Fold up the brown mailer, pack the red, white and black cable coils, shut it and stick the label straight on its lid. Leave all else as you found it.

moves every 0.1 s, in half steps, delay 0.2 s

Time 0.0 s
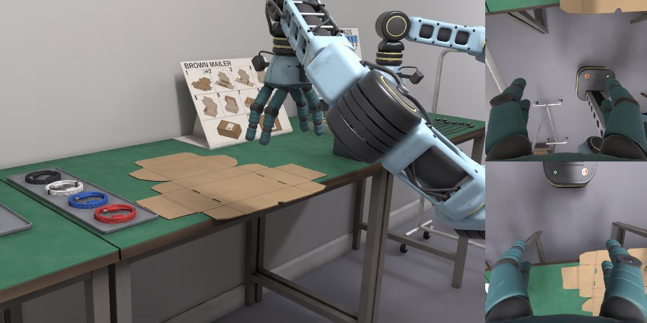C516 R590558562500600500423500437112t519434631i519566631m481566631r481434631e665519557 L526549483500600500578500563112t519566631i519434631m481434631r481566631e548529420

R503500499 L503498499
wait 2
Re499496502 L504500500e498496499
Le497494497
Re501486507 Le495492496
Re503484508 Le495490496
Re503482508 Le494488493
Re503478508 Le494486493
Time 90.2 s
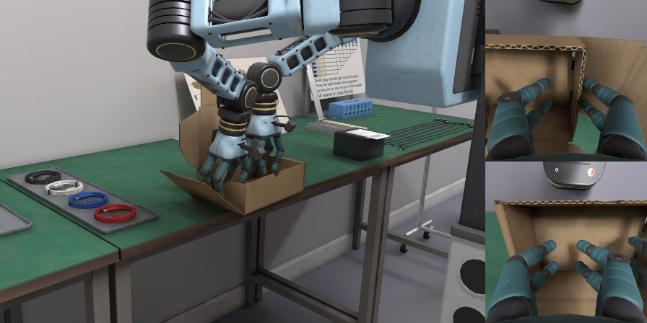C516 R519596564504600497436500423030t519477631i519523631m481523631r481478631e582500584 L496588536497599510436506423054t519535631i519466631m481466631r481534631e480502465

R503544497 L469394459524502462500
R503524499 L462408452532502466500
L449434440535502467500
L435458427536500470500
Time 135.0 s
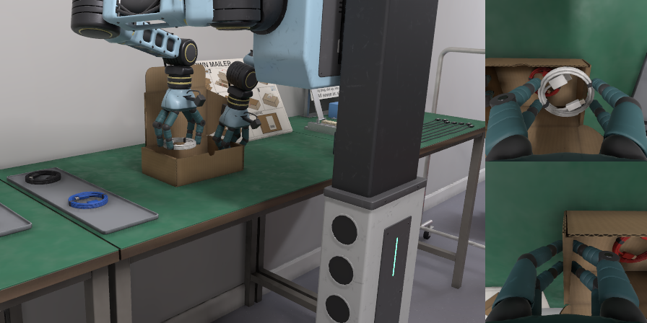C516 R498593616485598514429500429003t519492630i519511630m481510631r481491630e561496640 L470579584500600499428499431071t519544631i519457631m481456631r481545631e440502521

L506594526
L501574507502500501500
L498546499t499491500i500515499m500516500r500485500
L499524497t500497500i500505500m500505500r500495500
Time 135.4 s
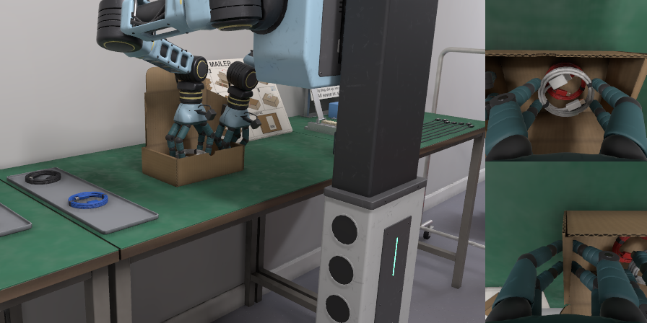C516 R498593616485598514429500429003t519492630i519511630m481510631r481491630e561496640 L473593594500600499428500431071t519544631i519457631m481456631r481545631e446509529

Lt500501500i500499500m500499500r500501500
Lt500503500i500497500m500497500r500503500
Lt500505500i500495500m500495500r500505500
hold
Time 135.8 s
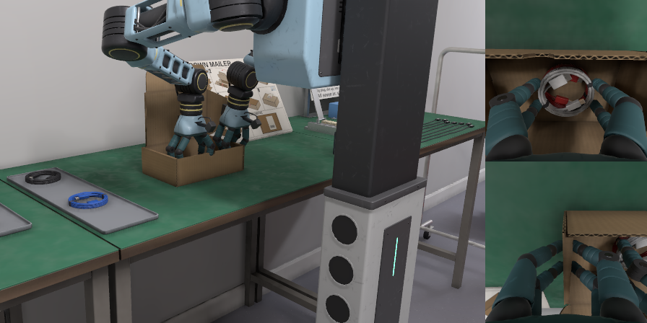C516 R498593616485598514429500429003t519492630i519511630m481510631r481491630e561496640 L473597594500600500428500431074t519545631i519455631m481454631r481546631e446511529

Lt500503500m500498500r500502500
Li500498500m500499500
hold
hold
hold
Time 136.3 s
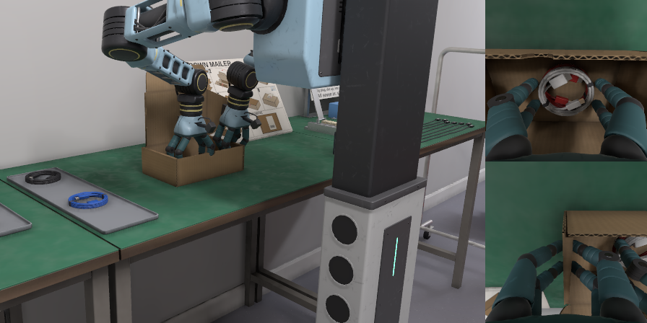C516 R498593616485598514429500429003t519492630i519511630m481510631r481491630e561496640 L473597594500600500428500431083t519550631i519451631m481450631r481550631e446511529

hold
L500498496
hold
Lt499500500
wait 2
L502454496t500502500i500497500m500498500r500502500
L501410492t500506500i500493500m500494500r500506500
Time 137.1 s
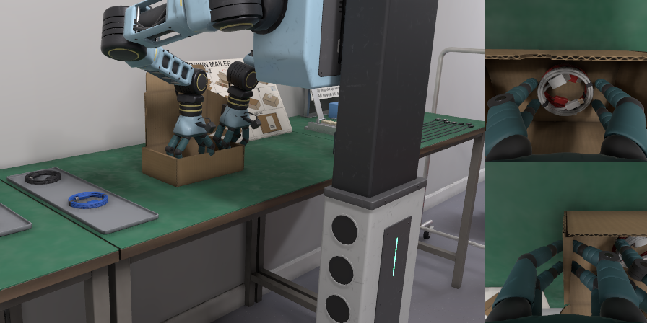C516 R498593616485598514429500429003t519492630i519511630m481510631r481491630e561496640 L473597593500600500428500431083t518550631i519451631m481450631r481550631e446511529

L497388471t500507500i500492500m500493500r500507500e466436468
L488394445
L471426414
L449458392500500500500
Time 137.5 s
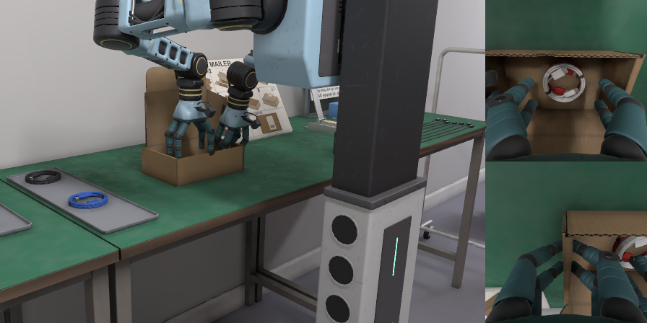C516 R498593616485598514429500429003t519492630i519511630m481510631r481491630e561497640 L472583590500600501428500431096t518556631i519444632m481444631r481556631e441503524

L428482386504500506500
L416492389512500514500
L416498400521500522500
L421500409527500529500e489486365
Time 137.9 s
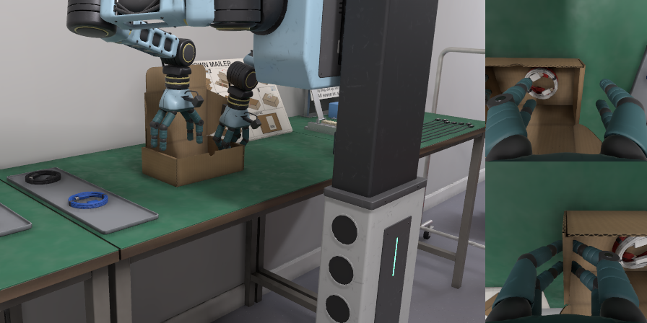C516 R498593616485598514429500429003t519492630i519511630m481510631r481491630e561497640 L460578572496600505428500431098t518557631i519443632m481443631r481557631e434498505

L425500415532500533500
L425500419532500533500
L416500420524500525500
L401500424516500518500
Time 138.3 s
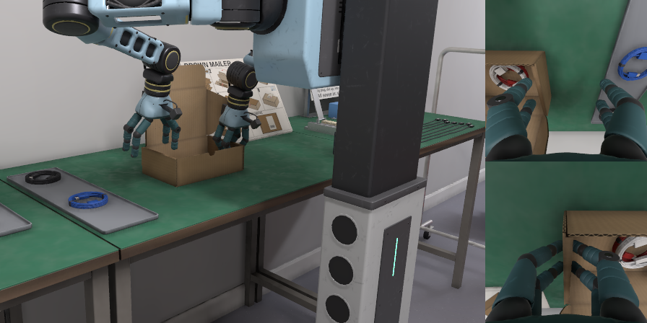C516 R498593616485598514429500429003t519492630i519511630m481510631r481491630e561496640 L449578560481596520428500431098t518557631i519443632m481443631r481557631e433497482

L382504445
L369506471
L362510499
L362510520e488494534
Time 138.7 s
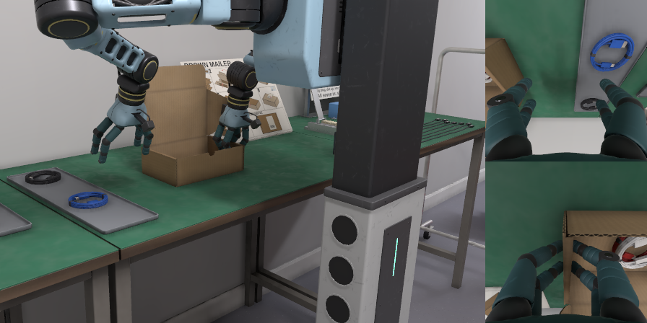C516 R498593616485598515429500429003t519492630i519511630m481510631r481491630e561496640 L431578551474593527428500431098t518557631i519443632m481443631r481557631e437497466

L363510538e480494559
L366510551
L369508560
L375508565
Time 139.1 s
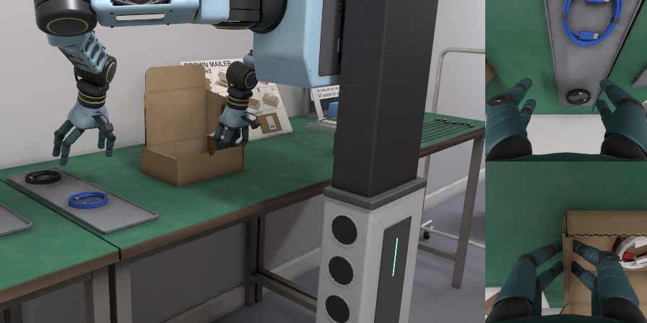C516 R498593616486598515429500429003t519492630i519511630m481510631r481491630e560496640 L408581555475593527428500431098t518557631i519443632m481443631r481557631e435496473

L393508564
L416506556
L447502539
hold
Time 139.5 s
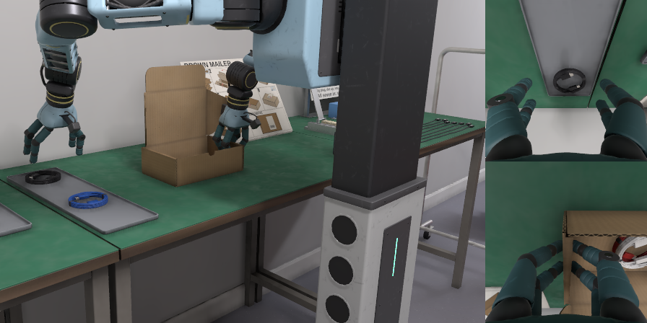C516 R498593616486598515429500429003t519492630i519511630m481510631r481491630e561496640 L390583565475593527428500431098t518557631i519443632m481443631r481557631e433498487

hold
hold
hold
hold
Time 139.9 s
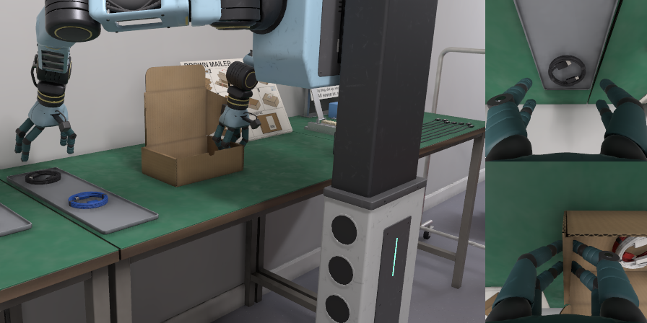C516 R498593616485598514429500429003t519492630i519511630m481510631r481491630e561496640 L386583567474593527428500431098t518557631i519443632m481443631r481557631e433499490

hold
hold
L506498502
hold
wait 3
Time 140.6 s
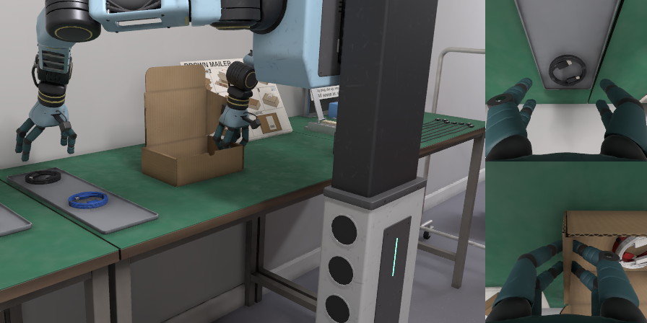C516 R498593616485598514429500429003t519492630i519511630m481510631r481491630e561496640 L386583568474593527428500431098t518557631i519443632m481443631r481557631e433499491

L482532518
L464564535501498498500
L464582535
L480576522
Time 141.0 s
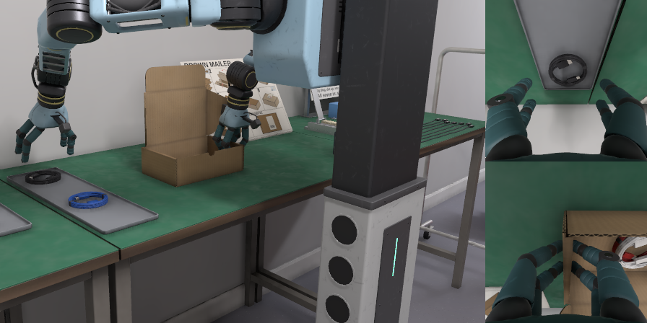C516 R498593616485598515429500429003t519492630i519511630m481510631r481491630e561496640 L384587570474593527428500431098t518557631i519443632m481443631r481557631e433503496

L494556508t500496501i500506501m500506501r500494501
L500534500t500498500i500502500m500502500r500498500e509520525
Rm500466477r500532477 L503518497t500495501i500507501m500507501r500493501
L501506498t500501499i500498499m500499499r500501499
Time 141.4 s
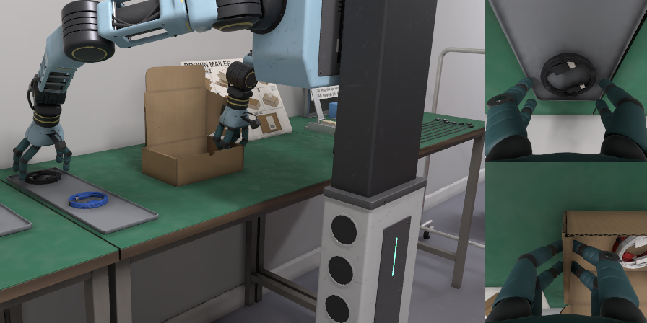C516 R498593616485598514429500429003t519492630i519511630m481510631r481491630e561496640 L381598573475593527428501430093t518555632i519446632m481446632r481554632e436510504

Li500499499
Lt500496499i500503499m500503499r500497499
Lt500488500i500511500m500511500r500489500
Lt500487500i500511500m500512500r500488500
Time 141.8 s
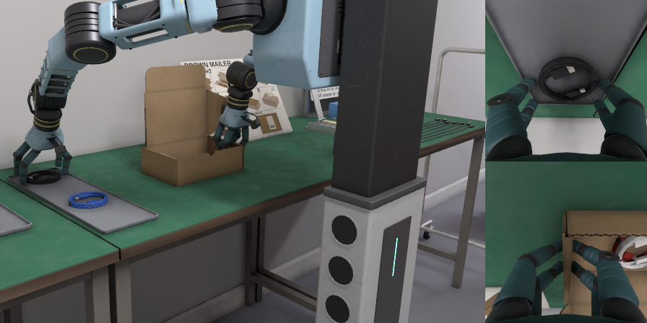C516 R498593616486598514429500429003t519492630i519511630m481510631r481491630e561497640 L381599573474593527428501430092t518554631i519446631m481447631r481553631e436510504

Lt500498500i500502500m500502500r500498500
Lt500496501i500510501m500506501r500494501
Lt500491500i500519500m500513500r500487500
L503494499t500486500i500523500m500518499r500482499
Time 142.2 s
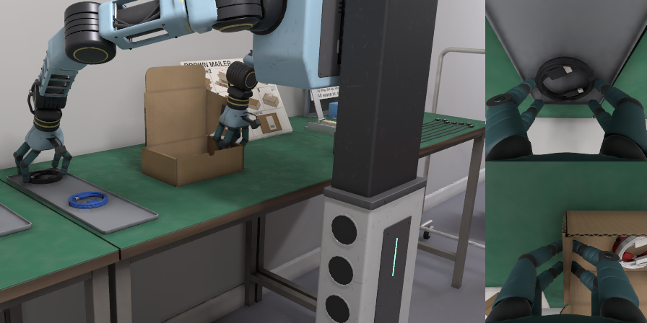C516 R498593616485598514429500429003t519492630i519511630m481510631r481491630e561497640 L381599573474593527428501430081t518548631i519451631m481456632r481544632e436510504

L503480499m500515499r500485499
L505460498t500481499i500527498m500514498r500486498
L513426499t500482499i500525498m500507498r500493498
L524398499t500486500i500520499m500499500r500501500
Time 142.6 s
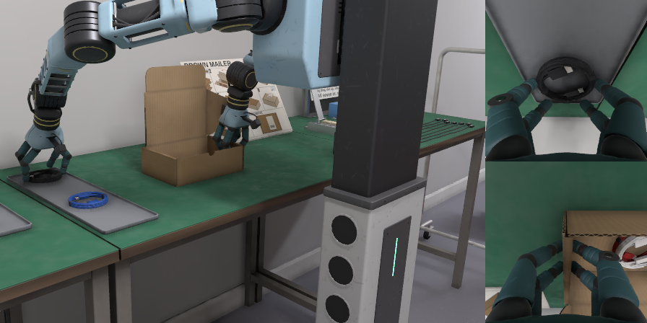C516 R498593616486598514429500429003t519492630i519511630m481510631r481491630e561497640 L381595573474593527428500430079t518546631i519452631m481475631r481525631e435509503

L552390500t500489500i500516500m500492501r500508501
L572400499t500492500i500513500m500489501r500511501e490438446
L565432501500500500500t500493500i500511500m500489501r500511501e495454465
L541462500t500494500i500510500m500491500r500509500
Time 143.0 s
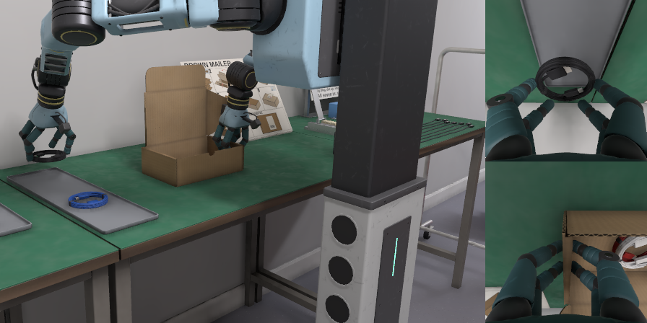C516 R498593616486598514429500429003t519492630i519511630m481510631r481491630e561497640 L387581573474593527429500430080t518546631i519451631m481470631r481530631e433499495

Li500512500m500496500r500504500
Lt500490500i500518500m500503500r500497500
Lt500485500i500525499m500512499r500488499
Lt500482499i500528498m500515498r500485498
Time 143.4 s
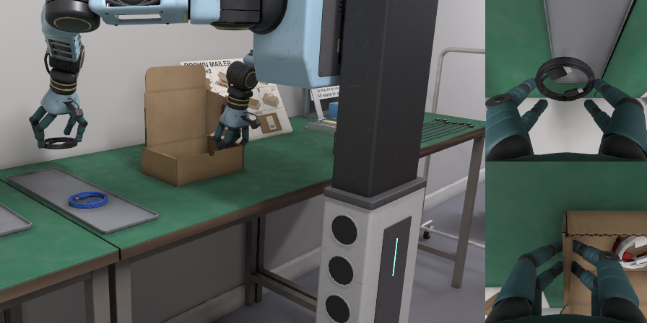C516 R498593616486598514429500429003t519492630i519511630m481510631r481491630e561496640 L392577573474593527429500430080t518546631i519451631m481463631r481537631e432496492

L522498483t500483499
L553500457t500486500i500522500m500501500r500499500
L584500433t500490500i500517500m500493501r500507501
L605500420t500492501i500514501m500489502r500511502
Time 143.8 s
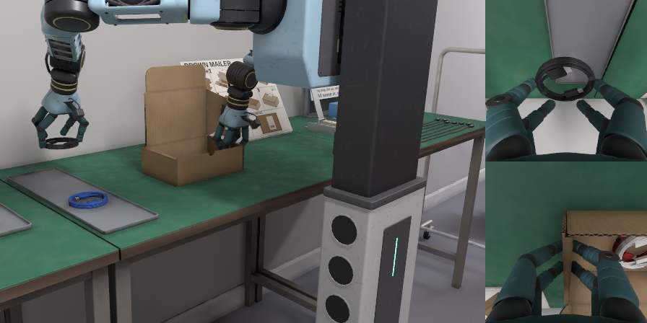C516 R498593616486598514429500429003t519492630i519511630m481510631r481491630e561496640 L394577571474593527429500430079t518546631i519451631m481476630r481524630e432495489

L617500421t500493500i500512500m500489501r500511501
L623502428t500494501i500510501m500491501r500509501
L629502439t500493500i500511501m500495500r500505500e517502438
L634502448t500490500i500517500m500502500r500498500e516504450
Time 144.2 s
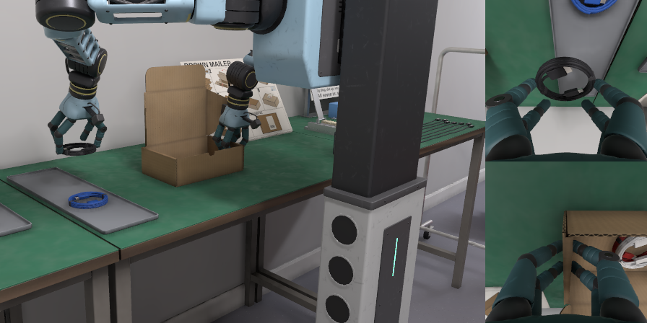C516 R498593616485598514429500429003t519492630i519511630m481510631r481491630e561496640 L411577559473592527429500430080t518546631i519450631m481465631r481535631e435495474

L638502466t500485499i500524499m500511498r500489498e508504475
L640500487t500483499i500529498m500515498r500485498e499506508
L634500517
L624500551t500487500i500522500m500502500r500498500
